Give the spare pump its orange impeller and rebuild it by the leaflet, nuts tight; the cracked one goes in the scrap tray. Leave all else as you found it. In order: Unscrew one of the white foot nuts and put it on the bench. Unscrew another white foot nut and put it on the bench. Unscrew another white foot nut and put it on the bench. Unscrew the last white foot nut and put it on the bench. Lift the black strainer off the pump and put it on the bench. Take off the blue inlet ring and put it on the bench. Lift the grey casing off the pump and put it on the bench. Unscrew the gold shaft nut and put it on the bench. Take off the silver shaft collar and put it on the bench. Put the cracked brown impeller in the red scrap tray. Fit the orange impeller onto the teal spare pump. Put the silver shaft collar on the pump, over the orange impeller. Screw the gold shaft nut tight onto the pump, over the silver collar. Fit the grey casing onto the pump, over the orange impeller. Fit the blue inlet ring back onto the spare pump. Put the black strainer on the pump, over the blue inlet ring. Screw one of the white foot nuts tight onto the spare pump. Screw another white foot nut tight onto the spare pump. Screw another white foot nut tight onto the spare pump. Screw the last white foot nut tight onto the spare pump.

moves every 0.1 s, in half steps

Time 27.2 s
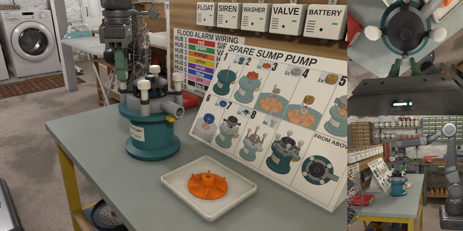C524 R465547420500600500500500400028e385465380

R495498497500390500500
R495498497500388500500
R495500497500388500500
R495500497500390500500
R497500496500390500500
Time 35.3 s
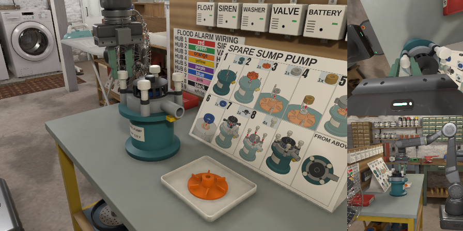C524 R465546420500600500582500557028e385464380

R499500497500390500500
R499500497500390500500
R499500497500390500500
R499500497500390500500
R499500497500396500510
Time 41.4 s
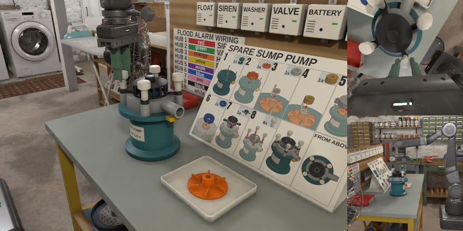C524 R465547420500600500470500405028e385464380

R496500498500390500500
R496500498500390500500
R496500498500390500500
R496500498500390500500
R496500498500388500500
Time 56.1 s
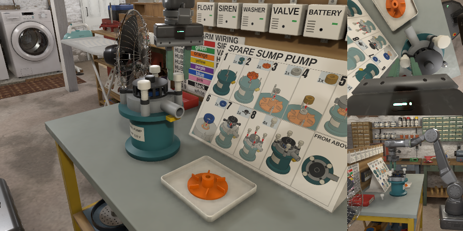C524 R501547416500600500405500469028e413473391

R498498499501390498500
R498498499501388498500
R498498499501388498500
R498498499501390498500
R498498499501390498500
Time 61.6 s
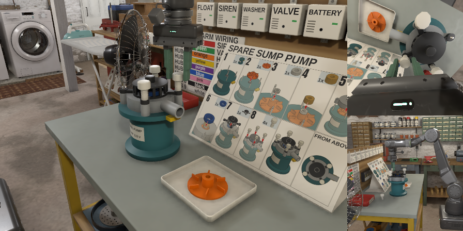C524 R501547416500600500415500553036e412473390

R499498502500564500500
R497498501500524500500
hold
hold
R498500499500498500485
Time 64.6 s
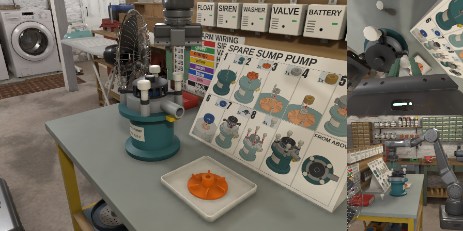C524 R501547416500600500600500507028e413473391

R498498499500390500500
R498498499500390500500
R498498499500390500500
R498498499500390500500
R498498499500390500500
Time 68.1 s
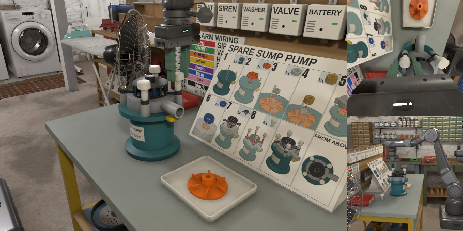C524 R501547416500600500423500437036e413473391

R498498499500610500500
R498498499500610500500
R498500499500612500500
R496498498500612500500
R496498498500610500500
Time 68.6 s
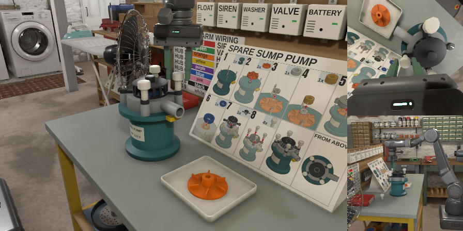C524 R501547416500600500406500535036e413473391

R496498498501602498500
R497500501501564498500
R497498501500524500500
hold
hold
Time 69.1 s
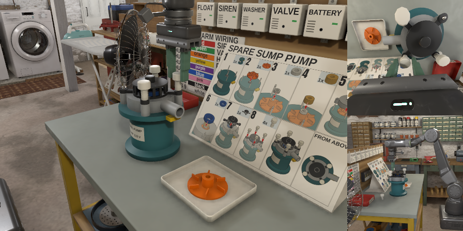C524 R501547416500600500434500575036e413473391

R498498499500498500485
hold
hold
hold
hold
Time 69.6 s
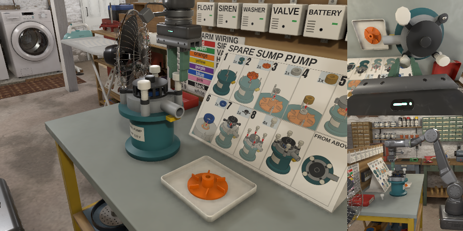C524 R501547416500600500433500575029e413473391

hold
R496498498500492500500
R496498498501454498500
R496498498501414498490
R496498498500394500500
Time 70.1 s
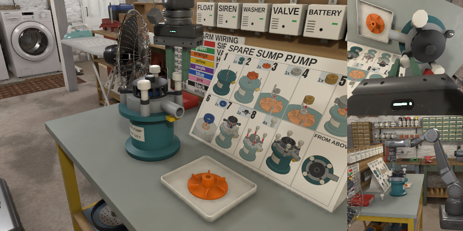C524 R501547416500600501408500540028e413473390

R496498498498388499500
R496498498498388499500
R498498499498390499500
R498498499501390498500
R498498499501390498500
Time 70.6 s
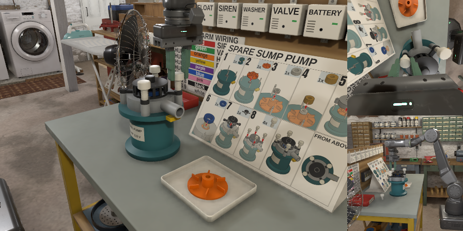C524 R501547416499600500419500442028e413473391

R498498499501390498500
R498498499501388498500
R498500499501388498500
R498500499501390498500
R498500499501390498500
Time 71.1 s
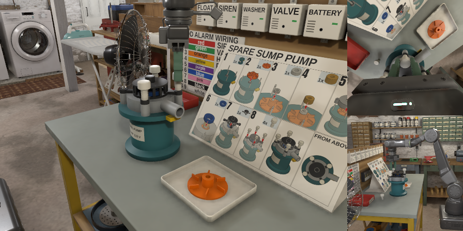C524 R501546416500600500509500400028e413473391

R498500499501390498500
R498500499501390498500
R498500499501390498500
R498500499502390501500
R498500499500388500500
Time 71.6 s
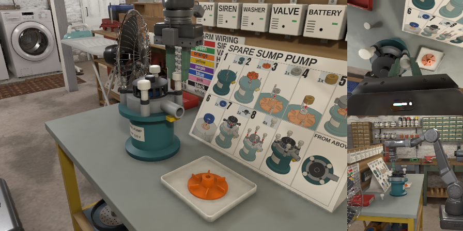C524 R501546416500600500590500457028e413473391

R498500499500388500500
R498500499500390500500
R498500499500390500500
R498500499500390500500
R496500498500390500500
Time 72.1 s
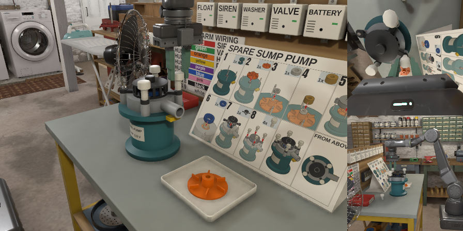C524 R501546416500600500583500555028e413473391

R496500498500390500500
R496500498500390500500
R496500498500388500500
R496500498500388500500
R496500498500398500510
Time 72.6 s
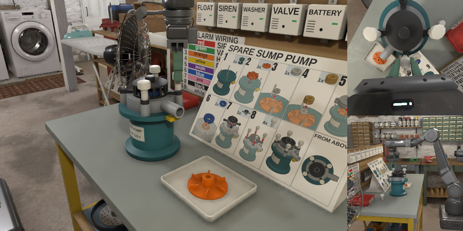C524 R501546416500600500495500600028e413473390

R496500498500436500508
R496500498500476500500
hold
hold
hold
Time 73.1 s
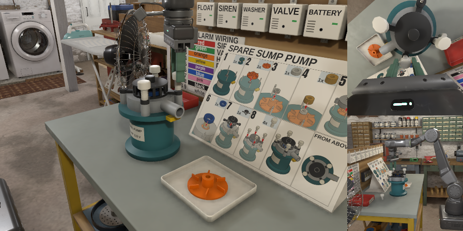C524 R501547416500600500476500597036e413473390

R499498502500508500500
R497498501500544500500
R498498499500584500500
R498498499500604500500
R498498499500606500500
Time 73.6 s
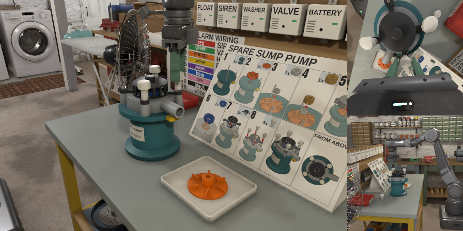C524 R501547416500600500538500593036e413473391

R498500499500606500500
R496498498500606500500
R496498498500606500500
R497498501500606500500
R497498501500606500500
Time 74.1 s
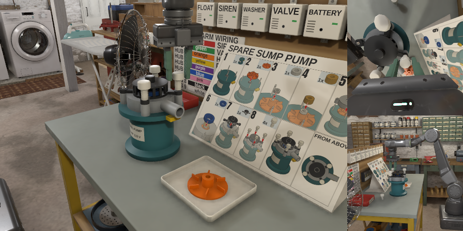C524 R501547416500600500598500519036e413473390

R498498499500598500500
R496498498500562500500
hold
hold
R498498499500500500464
hold
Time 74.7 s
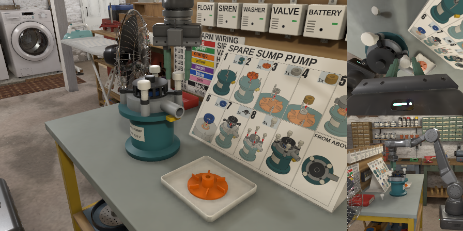C524 R501546416500600500598500482036e412473391

hold
hold
R498500499500492500500
R498500499500456500500
R498500499500416500500
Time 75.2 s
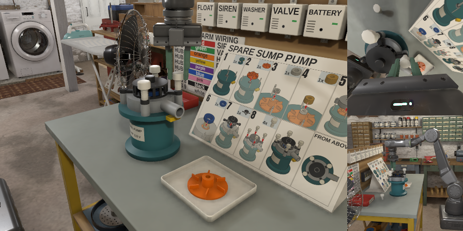C524 R501546416500600500600500495028e413473391

R498500499500398500500
R498500499500394500500
R498500499500394500500
R496500498500394500500
R496500498500394500500
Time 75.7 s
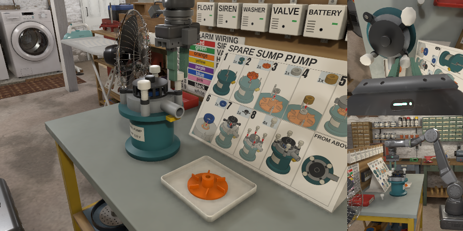C524 R501546416500600500560500580028e413473391

R496500498500394500500
R496500498500394500500
R498500499500400500500
R498496499500438500500
R498494499501478498500
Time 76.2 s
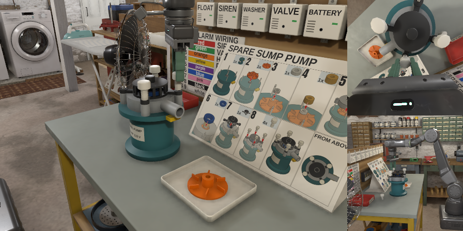C524 R501546416500600500478500598028e413473391

hold
R496496498500500500500
hold
R497498501
hold
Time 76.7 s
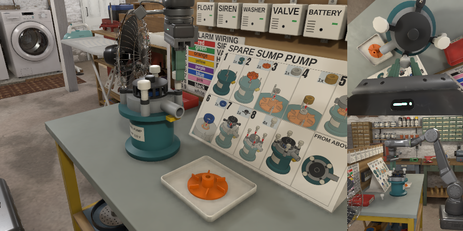C524 R501546416500600500477500597028e413473391

hold
hold
hold
R496496498
hold
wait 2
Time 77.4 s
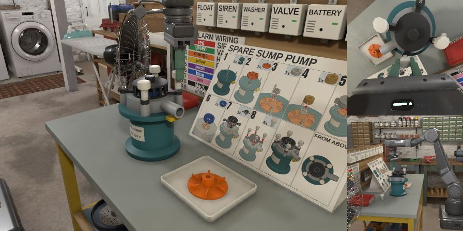C524 R501546416500600500477500597028e412473390

R497480501
R496460500500502500500
R484448501500518500500
R471450504500538500500
R454460509500564500500
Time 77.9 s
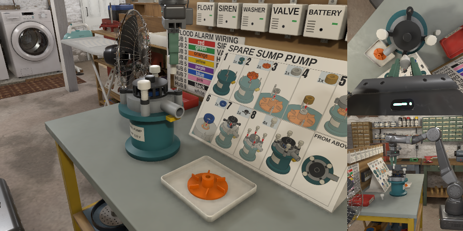C524 R497535417500600500497500600028e409472389

R437474512500588500500
R427486514500604500500
R422494514500612500500
R422500514502614501500
R421504513501612503500
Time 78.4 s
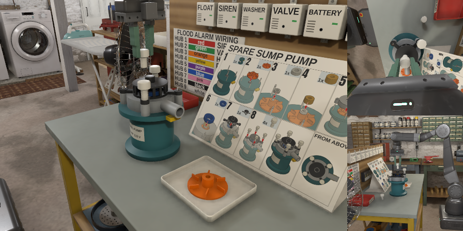C524 R477533421501600501582499557028e393466384

R422514514501612503500
R422524514499614502500
R422534514500614500500
R425544513500612500500
R432572512502602501500
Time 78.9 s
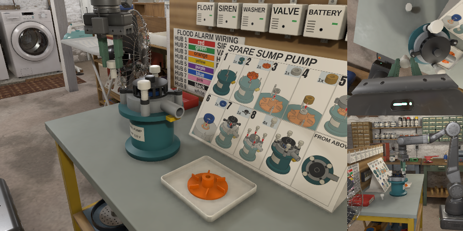C524 R457543425501600500591499458028e380464378

R439602511502590501500
R448618511502578501500
R455620510502566501500
R463618507500554500500
R471612504500542500500
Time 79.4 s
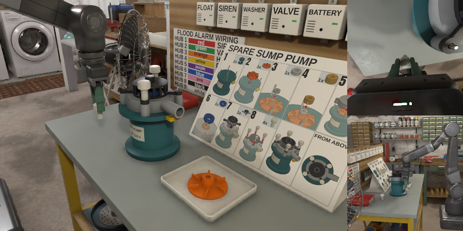C524 R444575427500600500548500412028e381464381

R480592504502528501500
R488570501502516501500
R494550499500508500500
R498532499
R500516500
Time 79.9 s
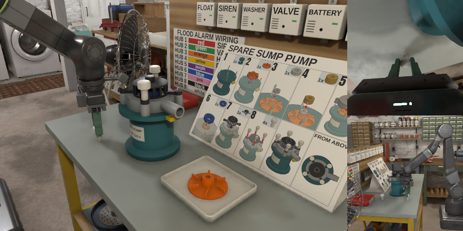C524 R442590427500600500538500408028e388466389

hold
hold
R500500500500500500511
hold
hold
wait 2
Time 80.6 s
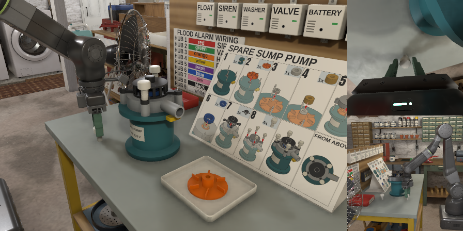C524 R442590428500600500538500408039e389466390

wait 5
R501500498
hold
hold
hold
R499480497
R499460497
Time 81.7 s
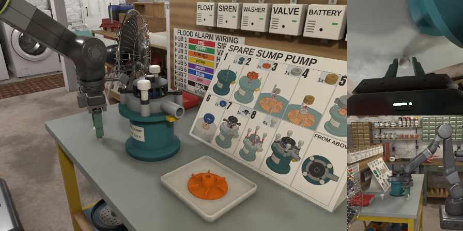C524 R443589427500600500538500408039e388466389

R502444496500506500500
R508438493500518500505
R520420485500542500500
R531404477500566500500
R538392471500582500500
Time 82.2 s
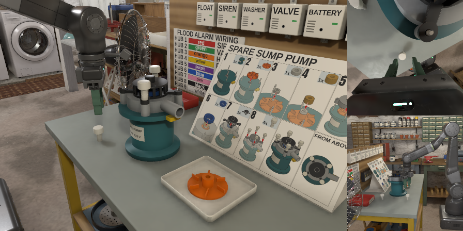C524 R447569424500600500509500400039e380464379

R541388470500590500500
R544396468500596500500
R548412465500602500500
R550436464499608502500
R550456464499610502500
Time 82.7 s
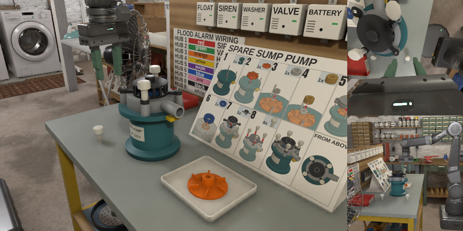C524 R459544415500600501426500432044e378464375

R553468463500612500500
R551474462500612500500
R551482462500612500500
R550490464498610499500
R548496465498604499500
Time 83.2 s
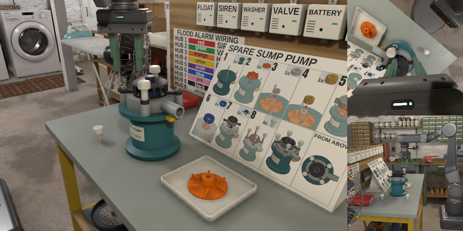C524 R473538406500600501405500530044e386464378

R541498469500594500500
R532498475500574500500
R521498483498550499500
R510498494498524499500
hold
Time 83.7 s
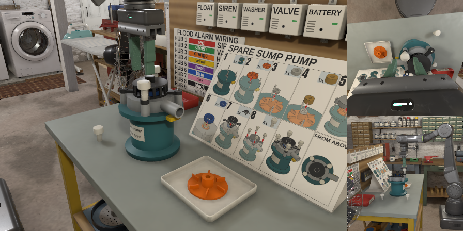C524 R481538400500600500438500578044e392465379

R498500499
hold
R498502499
R497518501
R497534501
R498540499
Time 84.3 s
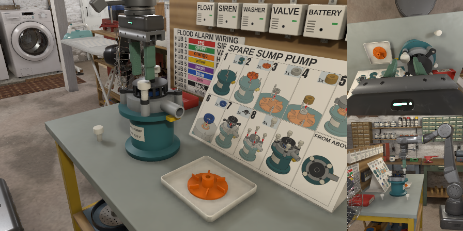C524 R481542400500600500437500578044e392466379

R498536499
R498522499
hold
hold
R500498500500500500460
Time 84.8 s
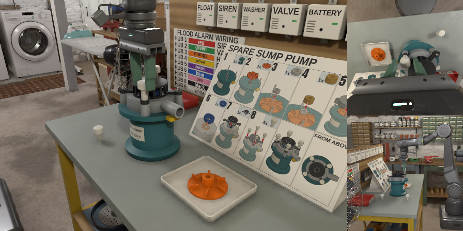C524 R481547400500600500437500578044e393466380

R500498500500500500460
R497498501500500500460
hold
R498500499500500500467
hold
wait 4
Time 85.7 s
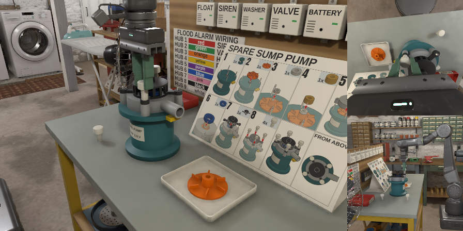C524 R481547400500600500437500578028e393466380

R498500499500454500500
R498500499500408500500
R498500499500392500500
R498500499500390500500
R498500499500390500500
